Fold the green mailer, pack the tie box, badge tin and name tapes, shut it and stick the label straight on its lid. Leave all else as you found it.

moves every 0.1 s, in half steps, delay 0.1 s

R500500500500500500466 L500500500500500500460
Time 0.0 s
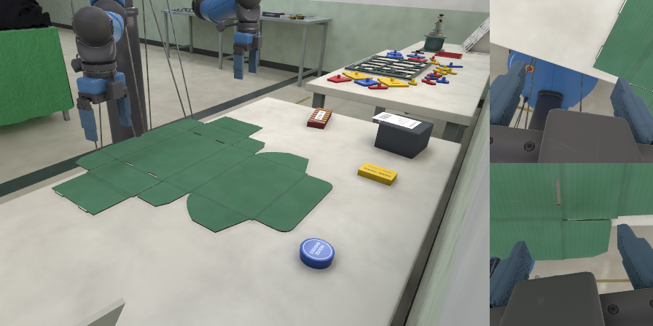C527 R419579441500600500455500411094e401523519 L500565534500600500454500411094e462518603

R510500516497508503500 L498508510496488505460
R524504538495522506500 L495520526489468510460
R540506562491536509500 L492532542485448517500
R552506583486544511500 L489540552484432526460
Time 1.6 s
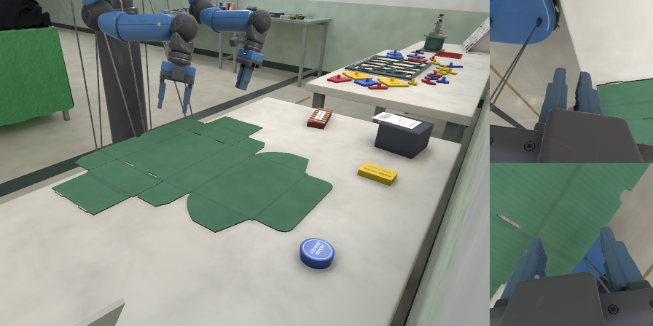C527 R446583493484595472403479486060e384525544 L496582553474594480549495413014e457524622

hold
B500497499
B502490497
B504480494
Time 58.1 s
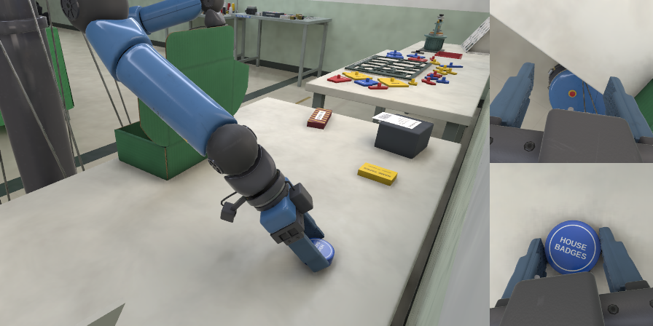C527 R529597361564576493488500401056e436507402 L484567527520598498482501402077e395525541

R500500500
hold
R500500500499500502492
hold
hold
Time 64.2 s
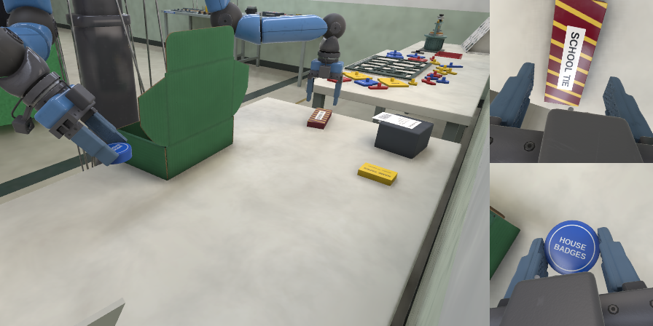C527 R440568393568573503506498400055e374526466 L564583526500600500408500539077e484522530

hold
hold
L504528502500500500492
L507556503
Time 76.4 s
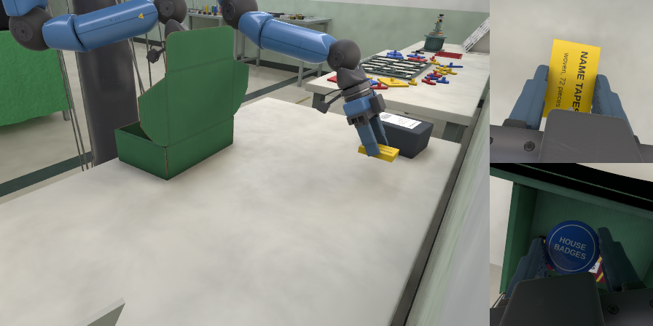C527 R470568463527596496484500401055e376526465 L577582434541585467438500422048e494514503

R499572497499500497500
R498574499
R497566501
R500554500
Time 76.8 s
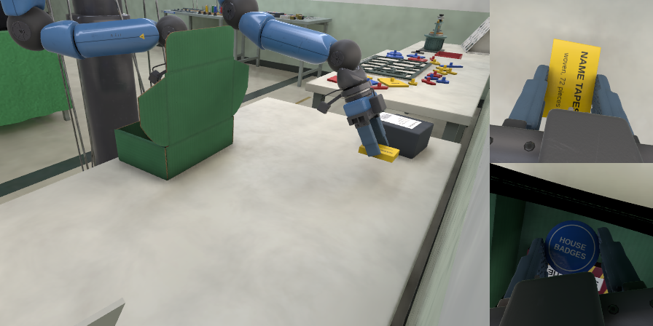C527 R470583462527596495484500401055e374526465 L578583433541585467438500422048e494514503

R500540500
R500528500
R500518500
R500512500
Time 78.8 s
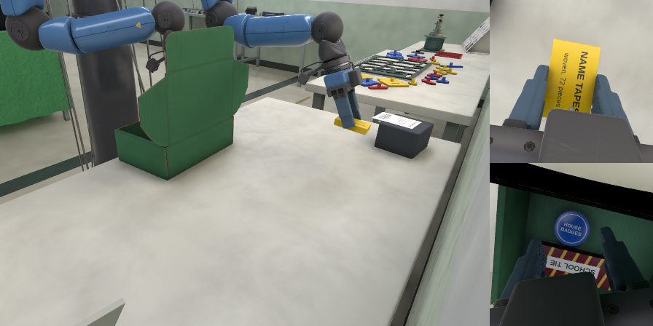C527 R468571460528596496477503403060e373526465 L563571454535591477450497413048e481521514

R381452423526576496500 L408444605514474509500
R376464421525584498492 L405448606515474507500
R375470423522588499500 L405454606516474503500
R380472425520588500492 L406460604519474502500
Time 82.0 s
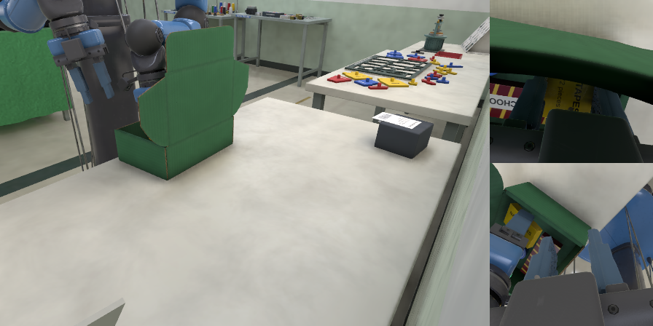C527 R421556430526596494404525484036e351519489 L454585439518598488443501418048e458525524

L500542500
L500528500
L500518500
L501514498
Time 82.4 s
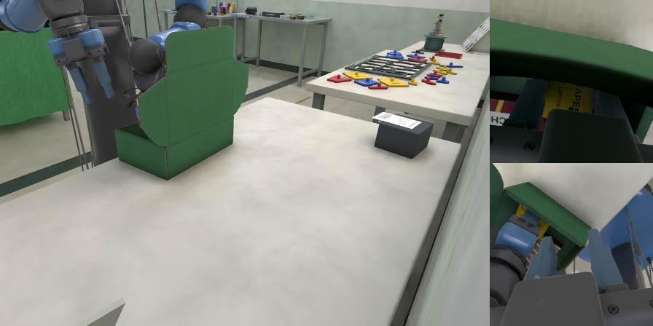C527 R421556430526596494404525484036e351519489 L454593439518598488443500418049e458525524

L503516499
L503518497502500501512
L505518498
hold
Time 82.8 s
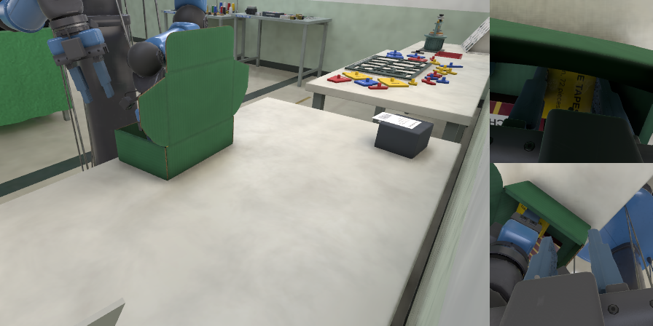C527 R420556431526596493405525484036e351519489 L454594439519597488444500417049e458525523

hold
L499500497
hold
hold
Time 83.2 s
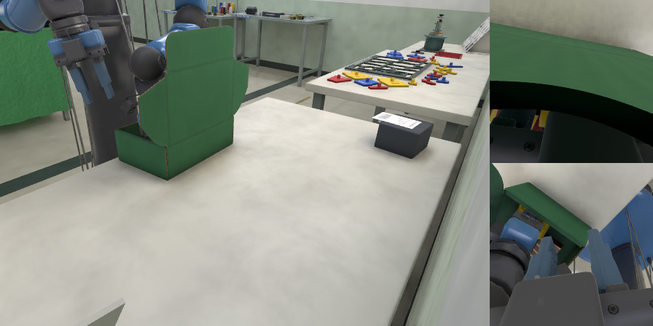C527 R421556430526596494404525484036e351519489 L454597438519598488444501417061e458525523

hold
hold
R501514483498484508500 L500464500
R501530465500466515500 L500424500500500500492
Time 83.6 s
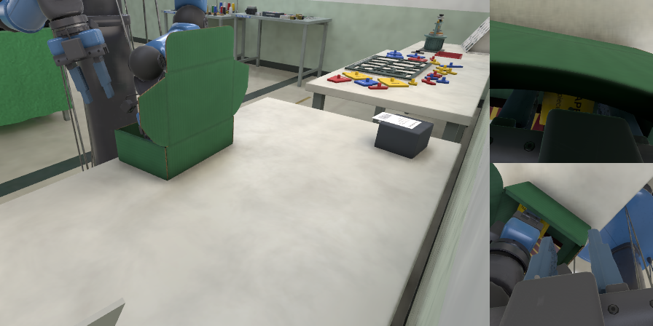C527 R420556430526596494405524482036e351519489 L454595439519598488444501417061e458525523

R498542451499450522500 L500392500499502502500
R496548441500438524500 L498372504496504505500
R498548437503434523500 L484368515482518516500
R497544439503436521500 L469374525468536527492
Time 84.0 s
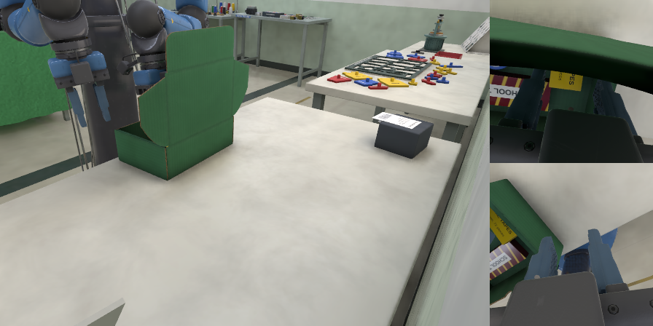C527 R420566418511599501417509445036e362524480 L453570439515597483441495420053e459526525

R497538448505444518500 L466368522465550528500
R499528460505454513500 L468360507466558522492
R499516478503472508500 L475356493466562515500
R500506491 L482356483466562511500
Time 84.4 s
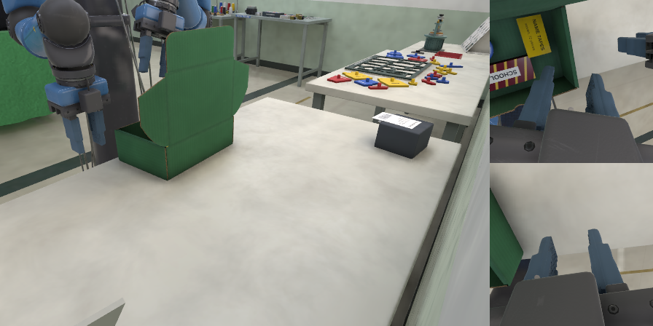C527 R420573408497600507444504418036e373526467 L446540442485590459419465453037e460526537

L496358474464562506500
L520366472462560500500
L563400468461550493500
L603442464465538486500
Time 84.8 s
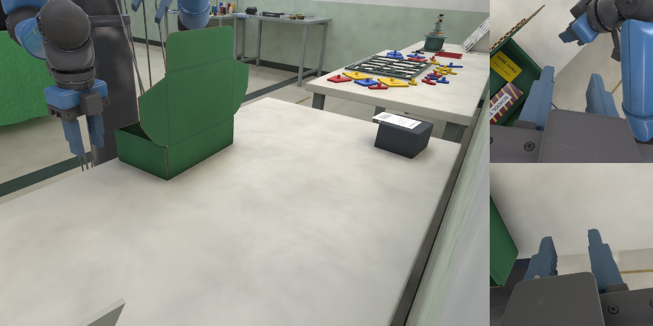C527 R420574407496600507445504417036e374526466 L448511437461576448410457504037e461525522

L626486466473526483500
L633522469483518484500
L628548475492516483500
L624562480494516484500
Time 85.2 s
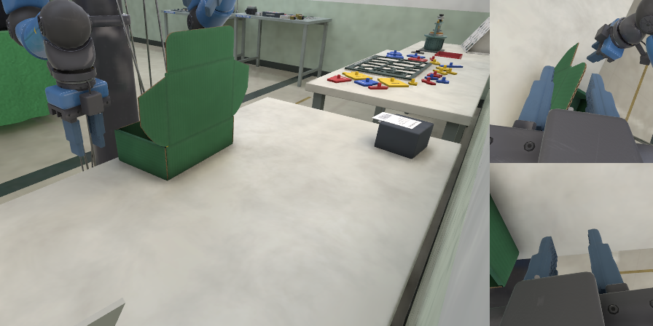C527 R420574407496600507445504417036e374526466 L476510430459571443409471528037e469523513

L618574484496520485500
L611586487499522484500
L607592488502524486500
L604596489503524488500
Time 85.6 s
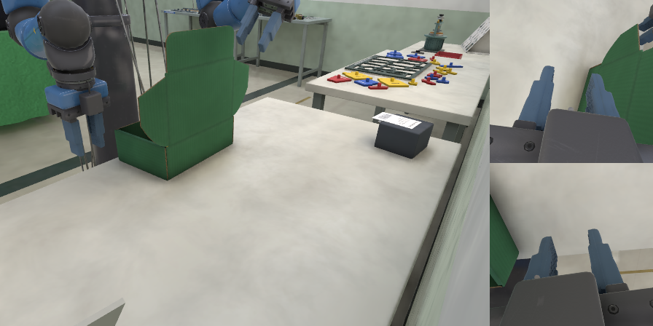C527 R420574407496600507445504417036e374526466 L501527427458574448412481544037e478521510

L604598489505526489500
L602596490507528490500
L594586493506526492500
L584578495506522492500
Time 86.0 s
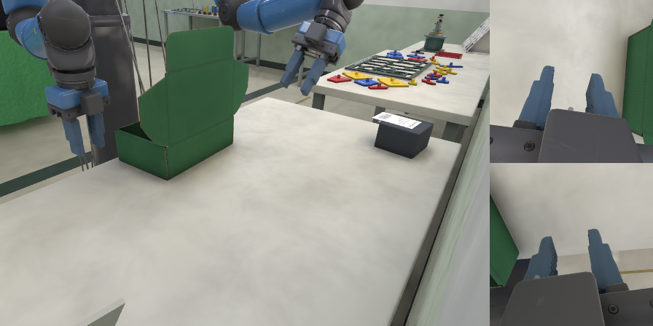C527 R420574407496600507445504417036e374526466 L524547424453578460423485562037e491515502

L572570498506518492500
L560558499505516494500
L544542500505512494500
L520520500
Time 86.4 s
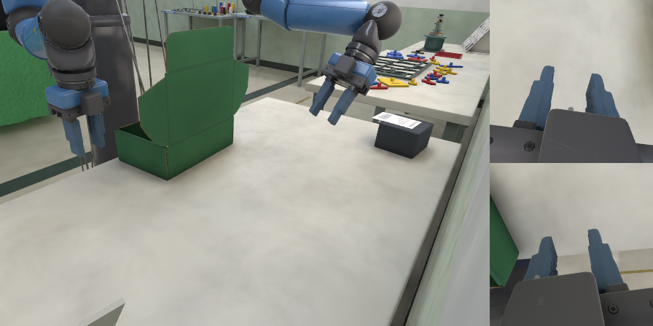C527 R420574407496600507445504417036e374526466 L539561424451581469432486572037e506503493

hold
hold
L497500501
hold
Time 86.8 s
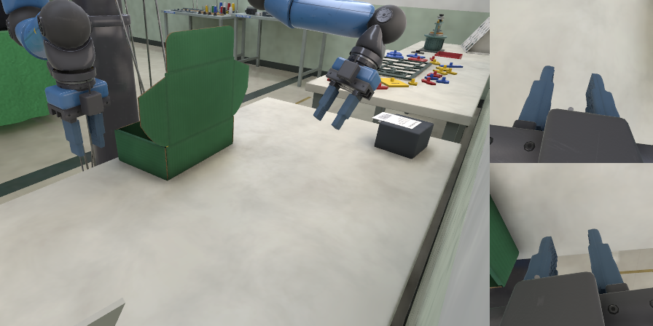C527 R420574407496600507445504417036e374526466 L541562424452582471432486572037e508500491

hold
hold
hold
hold
R499496502 L499496502
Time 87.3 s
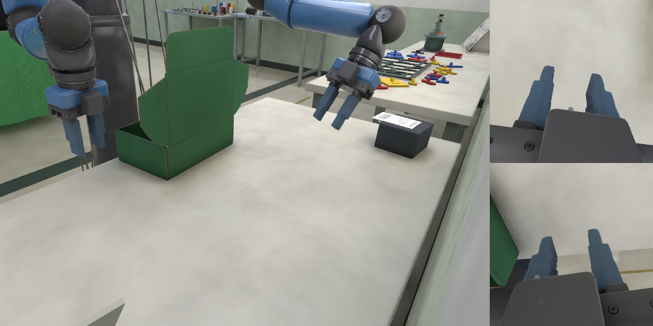C527 R420574407496600507445504417036e374526466 L541563424452583471432486572037e508501491

R499484502e499486502 L499484502e500486500
R500468500e499468502 L500468500e500468500
R500458500e500458500 L500458500e500458500
R498458499e499458502 L499458502e500458500
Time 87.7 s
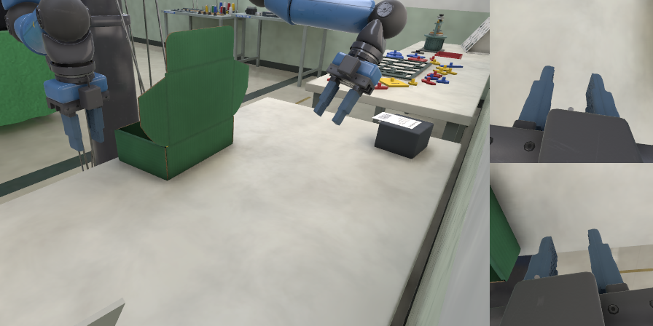C527 R420570407496600507445504417036e374522466 L541559424452583471432486572037e508497492

R500466500e499462502 L499466502e500462500
R500482500e499478502 L500482500e501476498
hold
R500500500
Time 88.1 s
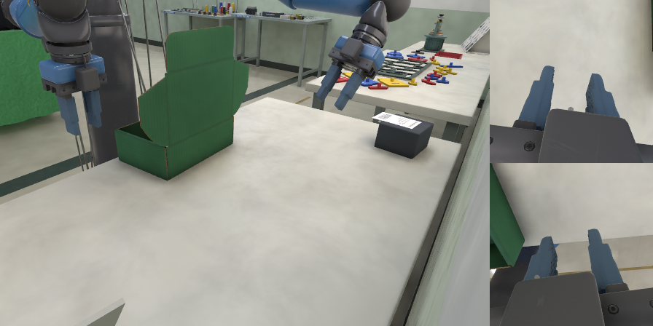C527 R420563407497600507445504417036e374515466 L540552424452583471432486572037e508490492

hold
hold
hold
B495499504
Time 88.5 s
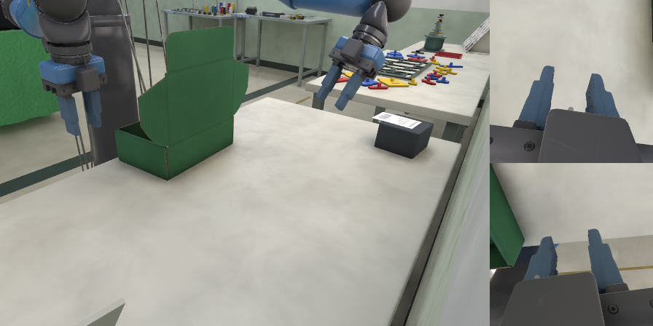C527 R420563407496600507445504417036e374515466 L541552424452583471432486572037e508490491

B485495514
B472490526
B460486537
B451484544
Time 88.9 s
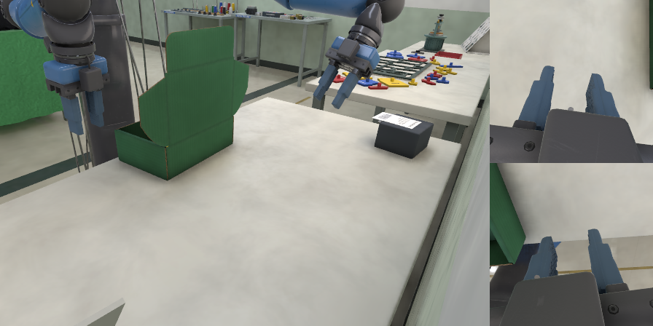C527 R420564411496600507448504414036e370515469 L540553432453582469429485569037e504490499

B445481550
L494494504 B444480552
B447481550
B453483545
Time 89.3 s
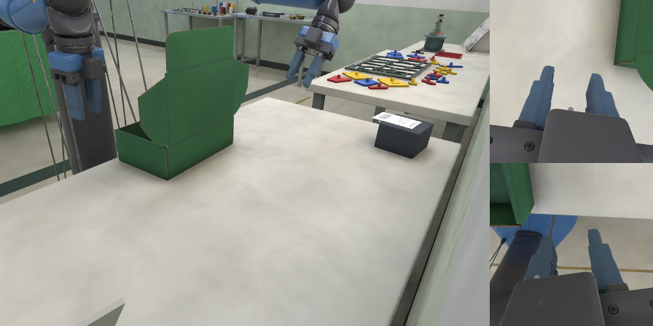C527 R413563429495600506462503408036e356515477 L528551468458582462420486558037e483490527

B461486538
B471490528
B483494516
hold
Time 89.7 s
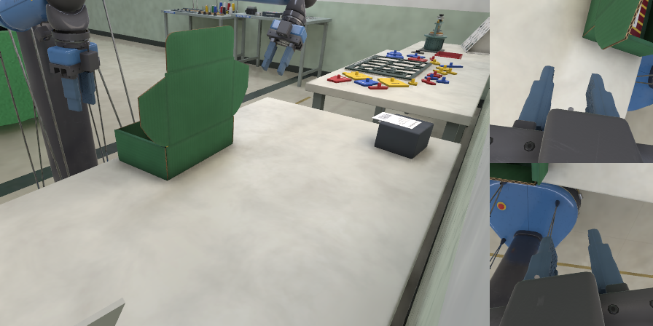C527 R406563440495600505473503404036e344515482 L516551493463583457413486548037e465490547

hold
hold
hold
hold
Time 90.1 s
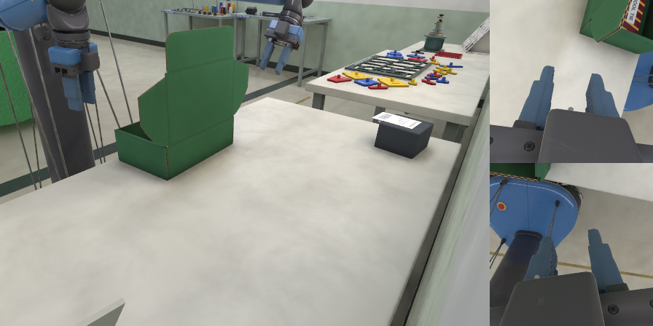C527 R407563440494600505474504404036e344515482 L516552494463583457413486547037e463490548

hold
hold
hold
hold
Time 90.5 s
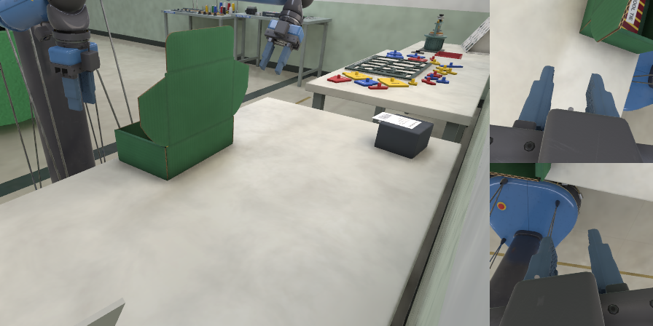C527 R406563441495600505474504404036e344515482 L515551494464583457413486547037e463490548

hold
R519494473500482500500 L471508500479512497500
R536488446501460498500 L442512502462520496500
R551482422502444496500 L454508503472514498500
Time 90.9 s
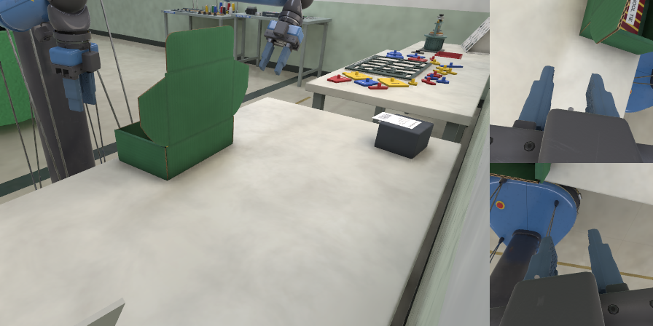C527 R408563438494600505479504402036e346515480 L513552494463580453415490551037e461492549

R561480405500432496500
R570478396500426496500
R574478397501424498500
R576478403500422496500
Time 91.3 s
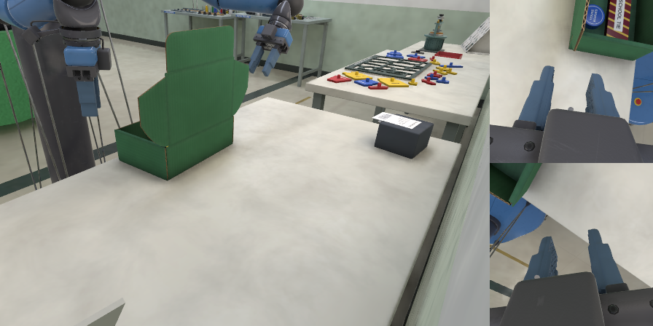C527 R421558419495600503528505404036e363512466 L507553495460574446418497557037e456497552

R574478415501424494500
R566480442500436496500
R555486470500450496500
R532494488500472496500
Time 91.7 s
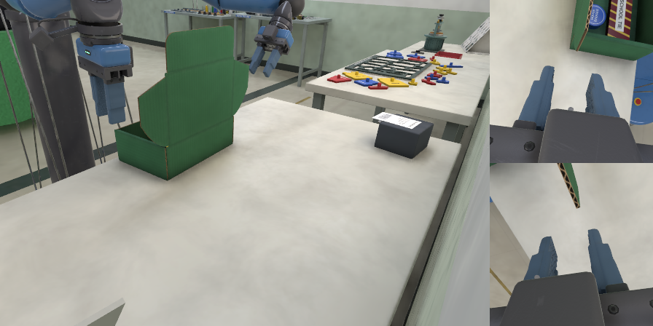C527 R437554400496600502575504433036e379503451 L508554494460574446418497557037e457496552

R510498498
hold
hold
hold
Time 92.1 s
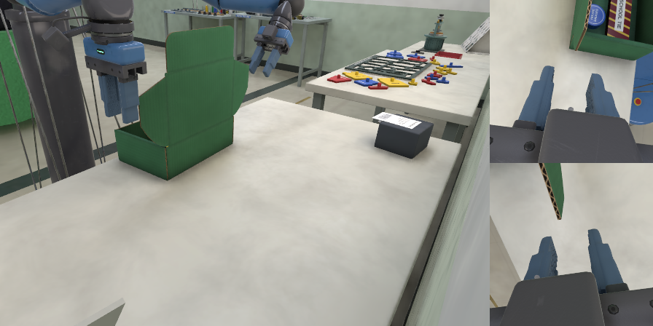C527 R442553399498600502582503443036e382500449 L507553494460574446418497557037e457496552

R500500500
R510504516499498502494 L487504485500500500493
R528510544 L465512457
R537514559500500500486 L456514447500498500485
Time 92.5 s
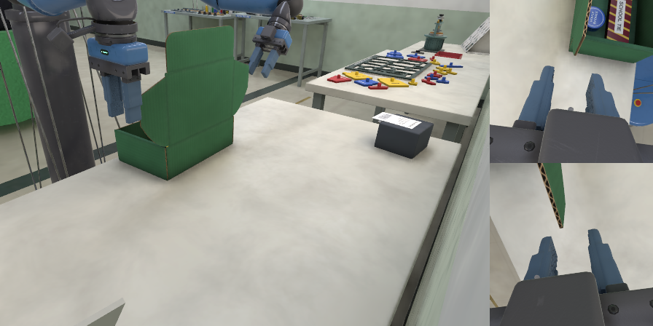C527 R443554401497600502583503444036e382501450 L505554492460574446418497557037e456497552

R533514553 L464512455
R523508537500500500467 L476508471500500500478
R511502518 L487504485
R506500507 L496500494
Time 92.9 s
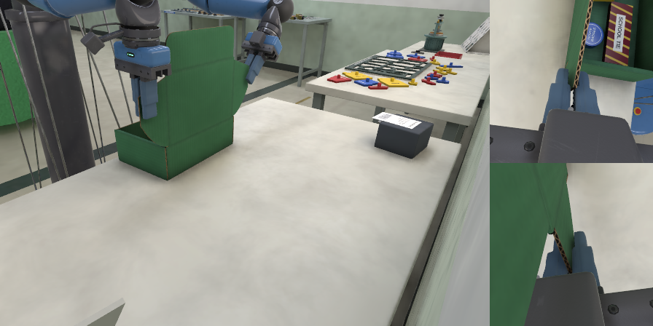C527 R449557411497600501582503444007e385501455 L499557483461575446418497557007e451499549

hold
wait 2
R499500511499512497500 L490500498498488499500
R489500519496534494500 L478500505495466496500
R479500530495554491500 L463502509494446493500
